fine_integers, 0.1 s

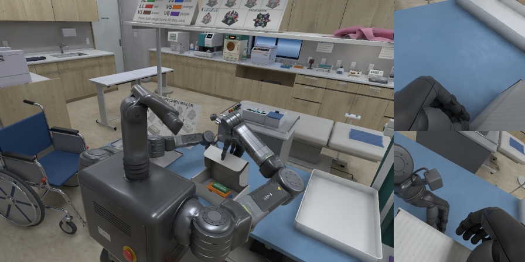R 517 -28 214, -17 16 -97, 98 -12 -19, 57, tips 16 11 124, 21 84 125, 4 83 125, -12 84 122, -27 86 109. L 580 -11 55, -58 -48 -66, -79 53 31, 0, tips 15 -41 124, 21 -51 126, 4 -49 125, -13 -51 122, -28 -53 109. Base. Camera -323 -386 788, 75 48 -45, 55 -83 4
51657,-2788,21446,-21880,-19190,351,5710,1582,1131,12450,2089,8350,12541,407,8331,12548,-1241,8370,12165,-2722,8594,10923,58041,-1071,5486,12138,-19492,1331,0,1469,-4084,12358,2141,-5096,12578,438,-4897,12468,-1283,-5122,12171,-2751,-5315,10950,0,0,0

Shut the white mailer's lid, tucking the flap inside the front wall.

49676,-2602,19693,-22437,-19546,-445,5766,1434,1225,12449,2085,8357,12539,409,8432,12549,-1239,8435,12166,-2718,8623,10925,58049,-1044,5486,12135,-19482,1337,0,1548,-4323,12322,2130,-4889,12488,456,-4816,12449,-1283,-5150,12161,-2756,-5351,10948,2,10,-1
